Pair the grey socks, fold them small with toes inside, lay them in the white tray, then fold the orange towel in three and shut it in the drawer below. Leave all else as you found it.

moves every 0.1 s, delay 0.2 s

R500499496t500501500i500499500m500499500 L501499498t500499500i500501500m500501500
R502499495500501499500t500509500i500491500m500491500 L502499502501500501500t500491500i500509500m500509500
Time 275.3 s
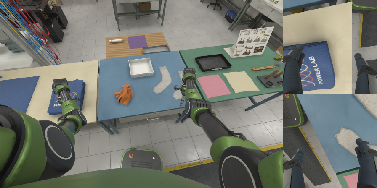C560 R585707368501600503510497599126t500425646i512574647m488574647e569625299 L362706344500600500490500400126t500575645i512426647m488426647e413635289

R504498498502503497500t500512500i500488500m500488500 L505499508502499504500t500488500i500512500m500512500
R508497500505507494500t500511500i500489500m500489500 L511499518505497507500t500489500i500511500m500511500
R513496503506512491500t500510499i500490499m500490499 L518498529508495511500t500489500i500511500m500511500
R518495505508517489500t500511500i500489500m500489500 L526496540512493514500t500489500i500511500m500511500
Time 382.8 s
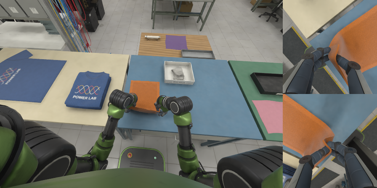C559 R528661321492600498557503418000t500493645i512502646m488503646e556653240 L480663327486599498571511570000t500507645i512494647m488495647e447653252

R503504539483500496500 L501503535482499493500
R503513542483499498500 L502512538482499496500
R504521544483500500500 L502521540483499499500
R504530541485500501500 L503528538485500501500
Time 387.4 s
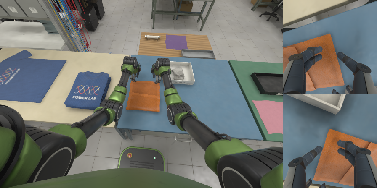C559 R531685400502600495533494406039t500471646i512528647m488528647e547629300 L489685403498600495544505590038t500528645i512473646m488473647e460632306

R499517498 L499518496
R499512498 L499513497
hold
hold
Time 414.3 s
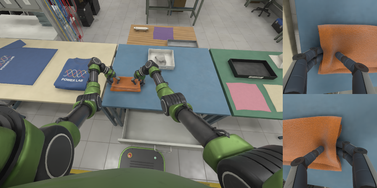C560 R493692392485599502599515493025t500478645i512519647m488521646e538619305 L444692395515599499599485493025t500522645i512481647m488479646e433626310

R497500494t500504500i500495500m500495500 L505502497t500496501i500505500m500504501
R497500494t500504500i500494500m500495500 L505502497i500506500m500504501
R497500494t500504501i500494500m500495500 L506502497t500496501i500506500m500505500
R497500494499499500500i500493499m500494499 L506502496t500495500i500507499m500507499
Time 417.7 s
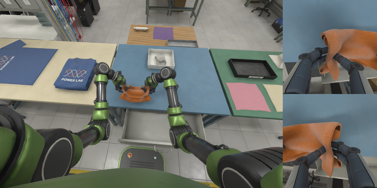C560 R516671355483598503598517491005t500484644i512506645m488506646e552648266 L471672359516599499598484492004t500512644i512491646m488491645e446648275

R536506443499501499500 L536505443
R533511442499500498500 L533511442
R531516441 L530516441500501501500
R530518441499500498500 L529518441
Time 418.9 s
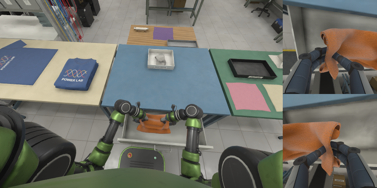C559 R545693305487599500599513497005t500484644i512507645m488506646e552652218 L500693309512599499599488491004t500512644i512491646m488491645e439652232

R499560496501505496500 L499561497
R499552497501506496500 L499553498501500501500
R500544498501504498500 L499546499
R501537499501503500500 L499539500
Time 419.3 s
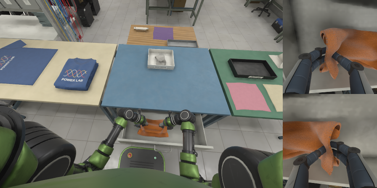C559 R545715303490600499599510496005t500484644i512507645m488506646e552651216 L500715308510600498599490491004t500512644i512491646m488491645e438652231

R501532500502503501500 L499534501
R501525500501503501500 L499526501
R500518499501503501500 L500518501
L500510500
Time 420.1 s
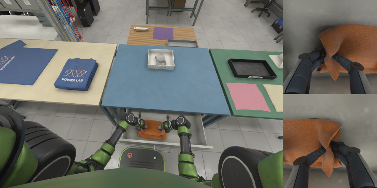C559 R545731303490599501599510491005t500484644i512507645m488506646e552652218 L500731308510600499599490491004t500512644i512490646m488491645e439652234

Rt500526486m500477487 Lt500472484m500520490
R501502499t500517492i500491495m500488493 L499502500t500483490i500513493m500510494
R502501499t500497499i500511500m500510499 L498501500t500505499i500492499m500491500
R504501499t500483502i500525501m500524500 L496501500t500521501i500478500m500477501
R505501499t500480502i500526501m500527500 L494501500t500524502i500475501m500475502
R506501499t500480502i500522500m500523500 L493501500t500523502i500478501m500480501
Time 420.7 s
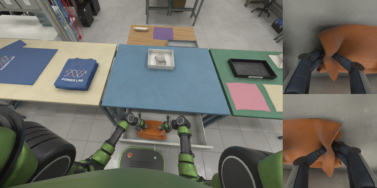C559 R545731303490599501599510491012t500483643i512513645m488511646e552652218 L500731308510600499599490491011t500514643i512487646m488486645e439652234

R506500499t500486501i500509500m500510500 L493500500t500516500i500491500m500492500
R506500499t500490500i500502500m500502500 L493500500t500511500i500498500
R506500499t500496500 L493500500t500506500i500502500m500501500
R507501499t500504500 L493500500500500499500t500499500m500501500
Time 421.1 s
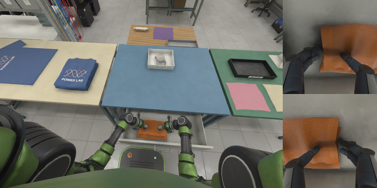C559 R547731303490599501599510491058t500461646i512536646m488535646e551652218 L497731308510600499599490491058t500540645i512464647m488465647e440652233

R507500499t500506500 L493499500t500493500
R507495499500501499500t500506500 L493495500500500501500t500492500
R506489499500500497500 L493489500500500503500
R506479499499497495500 L494480500501500505500
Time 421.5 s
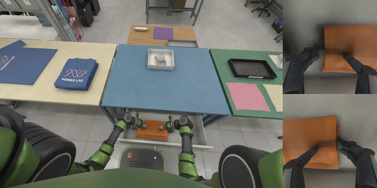C559 R550731303490599501599510491055t500462646i512535646m488534646e551652219 L495731308511599499599489490056t500539645i512466647m488465647e440652232

R505471499499493494500 L494470500501500507500
R506461499498492494500 L494461500501500507500
R507453499498493495500 L493453500500499506500
R508445499 L492446499
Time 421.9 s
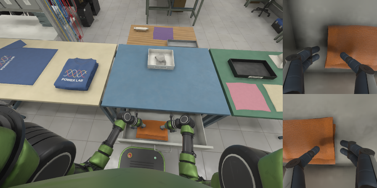C559 R552723303495600500600505495053t500465645i512534646m488534646e551652218 L492723309504600500599496490053t500536645i512466647m488466647e439652230

R508440498499500498500 L492440500500498502500
R508439498500505499500 L491439500500498501500
R508443498500509499500 L492442500
R507454498500511499500 L493454499500499500500
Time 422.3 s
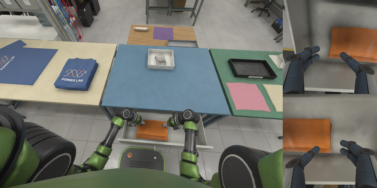C559 R555704303499600499600501499053t500465645i512534646m488534646e551651218 L490704309500600500600500492052t500535645i512466647m488466647e438651228

R505467498499511499500 L495467499500499500500
R503482499499508500500 L497483499
R501493499 L499493499
R500499499500501500500
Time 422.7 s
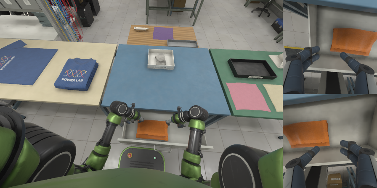C559 R557688303500600498599500486053t500465645i512534646m488534646e550652218 L487688309500600500600500494052t500535645i512466647m488466647e439652229

hold
hold
hold
hold
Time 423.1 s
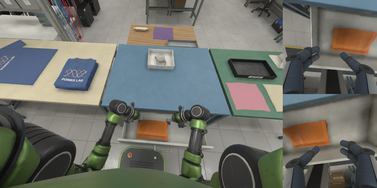C559 R557687303500600498599500484053t500465645i512534646m488534646e550652218 L487687309500600500600500494052t500535645i512466647m488466647e439652230

L500502499
hold
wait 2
L501501491500501500500t500496500i500504500m500504500
L504502482501504500500t500488500i500512500m500512500
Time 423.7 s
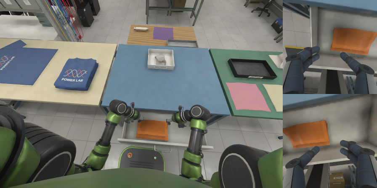C559 R557687303500600498599500484053t500465645i512534646m488534646e550652218 L487687309500600500600500494052t500535645i512466647m488466647e439652230

L508503466502507500500t500488500i500512500m500512500
L511504453503510500500t500488500i500512500m500512500
L513504443504513500500t500488500i500512500m500512500
L515505438504514500500t500496499i500503499m500503499
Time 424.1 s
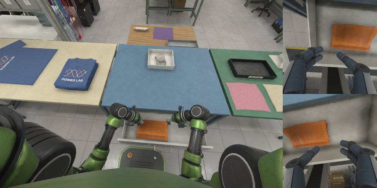C559 R557687303500600498599500484053t500465645i512534646m488534646e550652218 L489688300500600502599500487029t500523645i512477647m488477647e434650223

L515507438505514500500t500487495i500511496m500511496
L515512440506514500500t500498500i500502500m500502500
L515522446508513500500t500489497i500509498m500509498
L514533453509512500500t500503503i500499502m500499502
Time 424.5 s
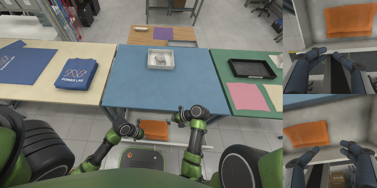C559 R557687303500600498599500484053t500465645i512534646m488534646e550652219 L494690280500600508596502470008t500512643i512487645m488487645e417644217

L511542465510509500500t500496499i500504499m500503499
R500501499 L509548475511507500500t500488494i500511496m500510496
L506549487510504499500t500503501i500499501m500499501
L503547496509502499500t500506503
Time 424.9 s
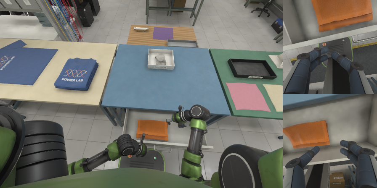C559 R557687303500600498599500484053t500465645i512534646m488534646e551652218 L499702267501598520591507460000t500508643i512491645m488490644e402641228

L502538508510501499500i500493503
L502528518511500499500
L504516530513500499500
L504508538514500499500
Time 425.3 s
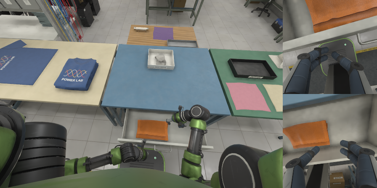C559 R557687303500600498599500484053t500465645i512534646m488534646e550652218 L500716269503595532591511459009t500513645i512488647m488488646e401641233

L506503545516501498500
L506502548516501498500i500496501
L507501549516500498500i500495502
L507500549515500499500i500494502
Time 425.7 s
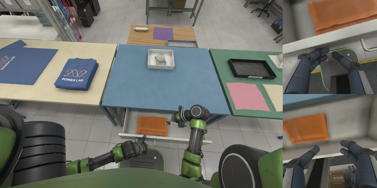C559 R557687303500600498599500484053t500465645i512534646m488534646e551652219 L500719284504588547591516461007t500514645i512491645m488487646e406643229

L507499548514500499500i500493503
L507498546513501499500i500492503
L507498543510501499500i500491503
L506498541508500499500i500490504
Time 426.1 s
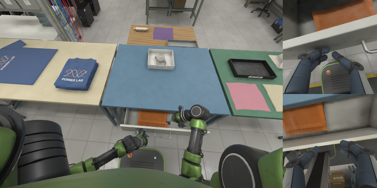C559 R557687303500600498599500484053t500465645i512534646m488534646e551652219 L502719300505579561591521465007t500514645i512491645m488487646e413645226

L506497540506500499500i500489504
L506497539
L506497539504500500500i500488504
L506497538504500500500i500487504
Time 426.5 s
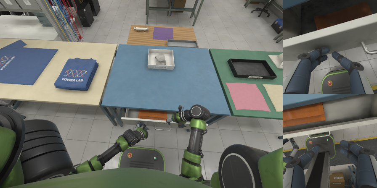C559 R557687303500600498599500484053t500465645i512534646m488534646e550652219 L503719314506575566591523466007t500514645i512491645m488487646e422648225

L505498537504500499500i500487505
L505497535504500499500i500486505
L504497530504500499500i500486505
L504497523i500486505
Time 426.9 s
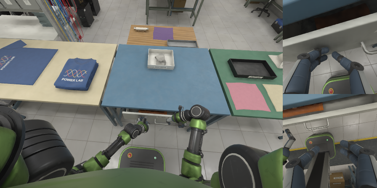C559 R557687303500600498599500484053t500465645i512534646m488534646e550652219 L504719324506573568591524467008t500514645i512490645m488487646e429650228

Li500485505
L502497508
Li500485504
hold
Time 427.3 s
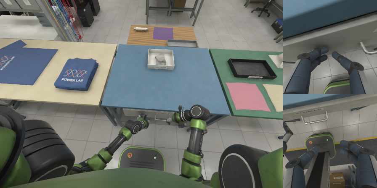C559 R557687303500600498599500484053t500465645i512534646m488534646e550652219 L505719329506571570591524467009t500514645i512488646m488487646e432651230

L501498504
Li500484504
L501498505
L502497506
L502497508
L502497509i500483504
L502497510
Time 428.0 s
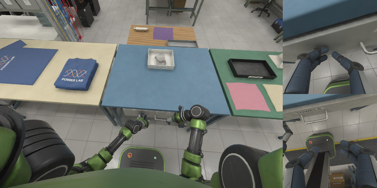C559 R557687303500600498599500484053t500465645i512534646m488534646e550652219 L505719330506571570591524467009t500514645i512488646m488487646e432651231

L502497510
L502497510
L502497510i500484504
L502497511502500500500i500484505
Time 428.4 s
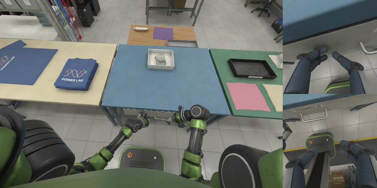C559 R557687303500600498599500484053t500465645i512534646m488534646e550652219 L505719332506571570591524467009t500514645i512487646m488487646e434651232

L503496513
L504496515
L501501499500500500500i500482506
L501501499
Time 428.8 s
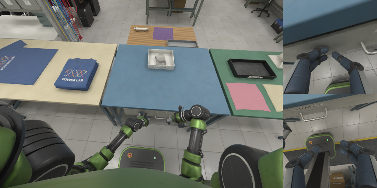C559 R557687303500600498599500484053t500465645i512534646m488534646e551652220 L505719333506571570591525467008t500514645i512489645m488487646e435652233

Li500480506
hold
Li500483505
hold
